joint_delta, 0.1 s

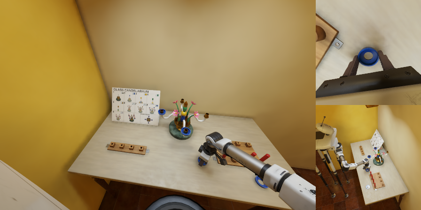R joints 71 92 -113 115 -99 69 -24, 645 -118 795, 0 0 -100, -93 36 0, 56. Torso joints 681. Base. Camera 250 32 1485, 73 29 -62, 37 -93 0

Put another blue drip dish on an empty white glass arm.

R504517520508523512496490 B500500500
